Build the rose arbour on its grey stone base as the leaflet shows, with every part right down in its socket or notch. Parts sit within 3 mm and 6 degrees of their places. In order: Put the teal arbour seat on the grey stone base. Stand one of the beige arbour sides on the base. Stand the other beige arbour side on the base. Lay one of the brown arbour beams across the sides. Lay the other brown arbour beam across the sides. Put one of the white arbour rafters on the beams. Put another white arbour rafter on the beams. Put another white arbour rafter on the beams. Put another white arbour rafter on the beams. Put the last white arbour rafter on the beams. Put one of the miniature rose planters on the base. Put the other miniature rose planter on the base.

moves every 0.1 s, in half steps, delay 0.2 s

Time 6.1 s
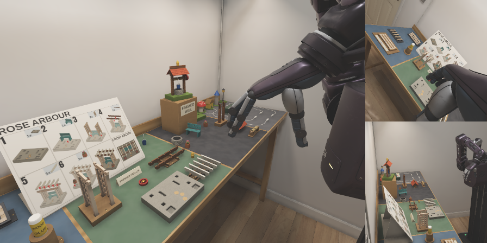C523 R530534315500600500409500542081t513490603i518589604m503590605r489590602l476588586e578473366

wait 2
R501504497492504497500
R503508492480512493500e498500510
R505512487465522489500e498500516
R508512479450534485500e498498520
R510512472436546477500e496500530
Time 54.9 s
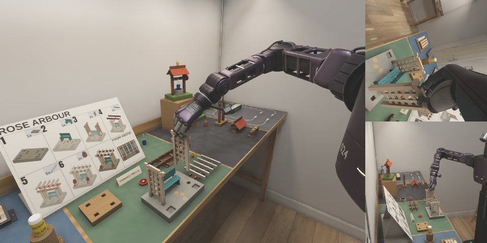C523 R496573387459587526439495421001t513532604i521546605m505546605r491535547l483532545e584514421

R501522496
R501508497
R501500497
hold
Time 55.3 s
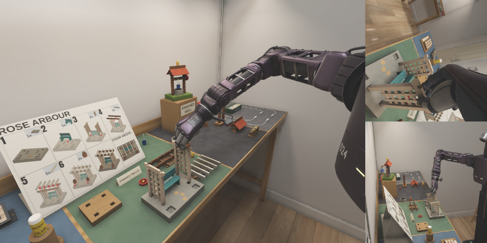C523 R497578386459587526440495420001t513532604i521546605m505546605r491535547l483532545e583516421

hold
hold
hold
R499500498
hold
R499500496
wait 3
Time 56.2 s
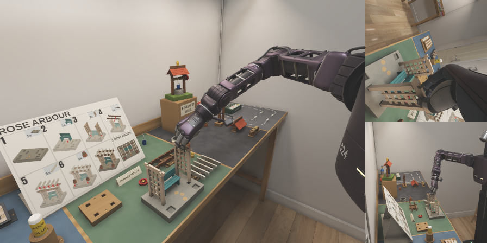C523 R497579386459587526440495420001t513532604i521546605m505546605r491535547l483532545e582516421

hold
R499500498
R499504498499500503500
R499508498
R502510499
R502512499
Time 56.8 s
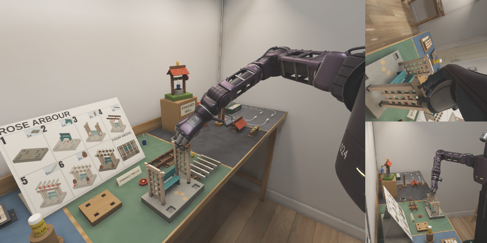C523 R496579386458587526440494421001t513532604i521546605m505546605r491535547l483532545e583517421

R501512497
R501512496
R501512496
R501512497
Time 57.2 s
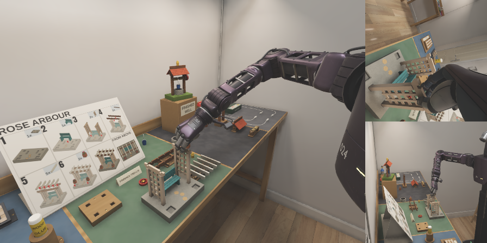C523 R497582386458587526440494421001t513532604i521546605m505546605r491535547l483532545e582518421

R499510498
R501512497
R501510497
hold
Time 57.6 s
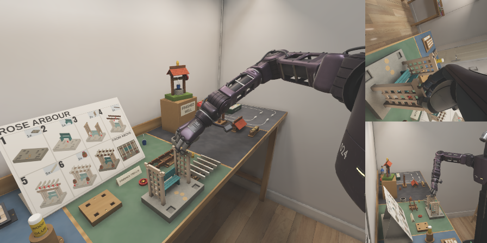C523 R497584386458587526440494421001t513532604i521546605m505546605r491535547l483532545e582519421

R499498498
hold
hold
hold
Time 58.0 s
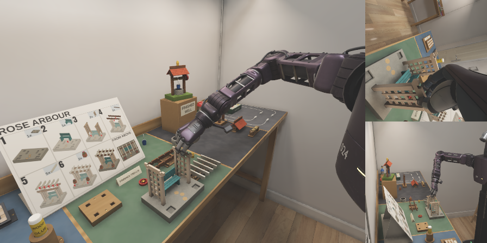C523 R497584386458587526440494421001t513532604i521546605m505545605r491535547l483532545e582519421

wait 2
Rt501510496i499495498m500495497l500499500
Rt500502500i500499500m500499500l500500501
R501500497t500498500i500502500m500502500l500501500
Rt500497500i500504500m500504500l500501500
Rt500494500i501508500m500508500r500500501l500500501
Rt500493500i499507500r500498503l500500502
Rt500496500i499505500m500505500r500499505l501500503
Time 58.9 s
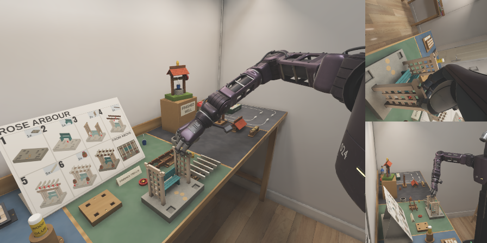C523 R497584386458587526440494421008t513529604i521550605m505550605r491535547l482533545e582519421

hold
Rr500500502l500501502
Rr500500502l500500501
Rl500500501
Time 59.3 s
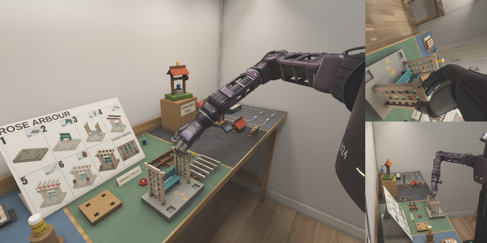C523 R497584386458587526440494421018t513524604i520554605m505554605r491534552l482533549e582519421

Rr500500502l501500501
Rr500500502
hold
hold
Rr500500501
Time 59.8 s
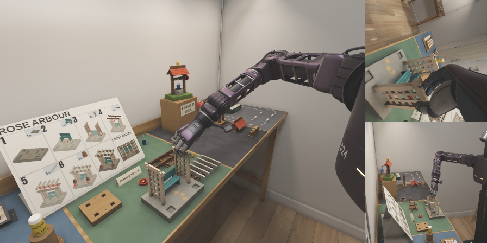C523 R497584386458587526440494421018t513524604i520554605m505554605r491534554l482533550e582519421

Rt500498500i500501500m500501500
R499486498
R499468498
R499454503499504498500
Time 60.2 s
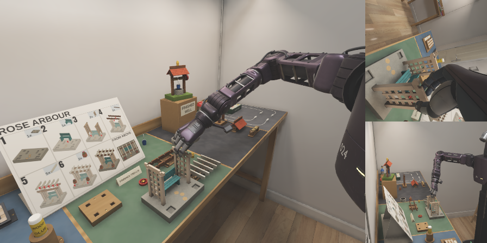C523 R497584386458587526440494421019t513523604i520555605m505555605r491534555l482533550e582519421

R497452510496512495500
R490460520493522492500
R487476528490530489500
R484490533487534488500
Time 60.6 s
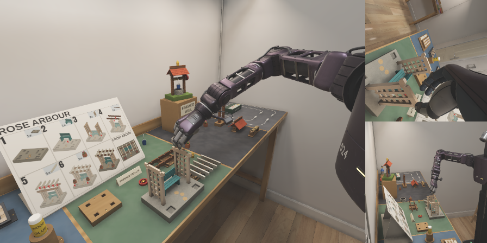C523 R496575388462589526434494425020t512523604i520555605m505555605r491534555l482533550e583515421

R486498532485536486500
R487502530483538489500
R487504530483538489500
R487506528484538491500
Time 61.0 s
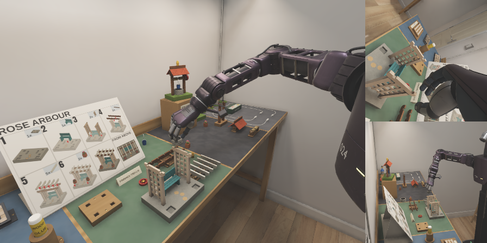C523 R494575395476594524418494443020t512523604i520555605m505555605r491534555l482533550e582515421

R488508527482538491500
R488508527483538493500
R490510525482536496500e496500499
R492512524482536496500
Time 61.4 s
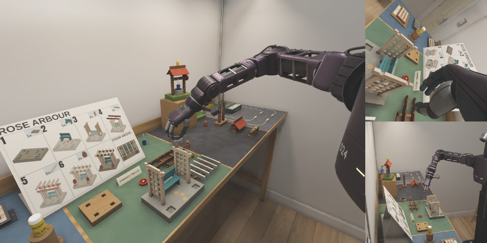C523 R492576400487598518406494466020t512523604i520555605m505555605r491534555l482533550e580516421

R492512524482538496500
R492514524480538498500
R491516522481536500500
R492518524482536502500
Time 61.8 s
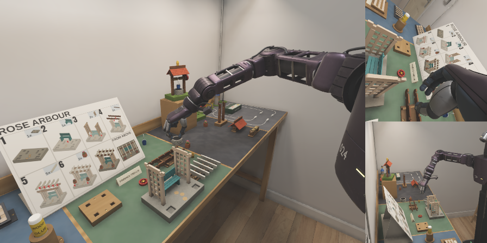C523 R490579405493599508401493490020t512523604i520555605m505555605r491534555l482533550e578517420

R491520522482538502500
R492522524480538503500
R493522522480538505500
R493524524481536507500
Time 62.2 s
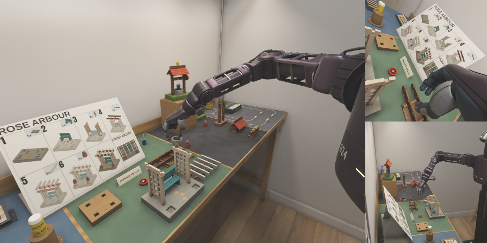C523 R488583410492600496402493516020t512523604i520555605m505555605r491534555l482533550e577520420

R493526524484538508500
R492528526484538508500
R492530526482538509500
R492534526482536510500
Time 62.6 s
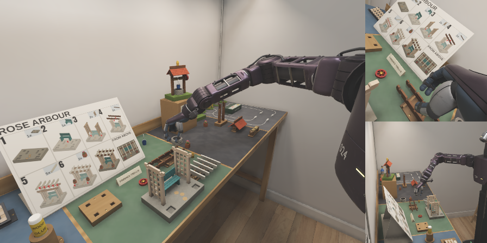C523 R487588414485598487409492540020t512523604i520555605m505555605r491534555l482533550e577524420

R492538526485536512500
R493544522487532511500e490528495
R494548519491526510500
R496548512494516506500
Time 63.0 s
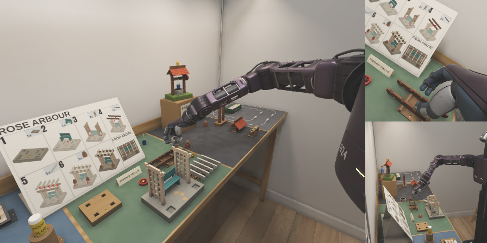C523 R485595420475595481421492561020t512523604i520555605m505555605r491534555l482533550e576529420

R498542505
R499528498
R501514497
hold
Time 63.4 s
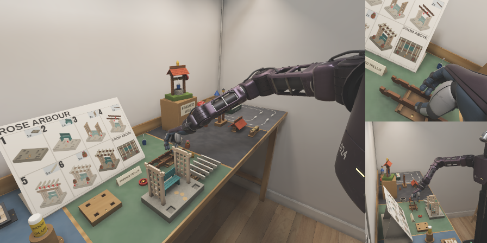C523 R484603421471594480426491567020t512523604i520555605m505555605r491534555l482533550e574534418

hold
R499500498t500501500i500499500m500499500
R499510498t500504499m500498499
R501522497500502500500t501509498i499496499m500496499r500500498l500500499
R501534497t500503500i500499500m500499500r501500500l500500501
